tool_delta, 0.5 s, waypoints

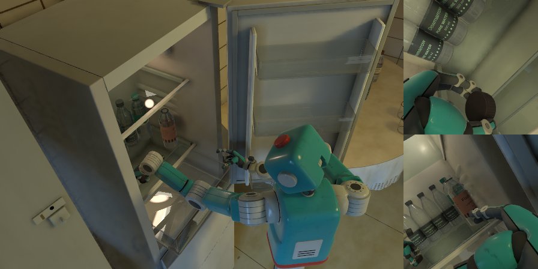R 11 908 818, -98 -4 -21, -20 -8 98, 63, tips 10 -8 81, 16 69 82, 4 70 83, -7 26 44, -14 25 40. L -296 972 791, -1 100 -1, 88 0 -48, 25, tips 10 -11 82, 17 -46 83, 4 -47 82, -6 -27 37, -14 -27 34. Camera 2143, -5 69 72, 100 7 0

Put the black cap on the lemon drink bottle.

R500500500t500500500i499500500m500500500r500500501l501500500 L532535489511491540485t501488498i499508498m500505498r500499499l500501501
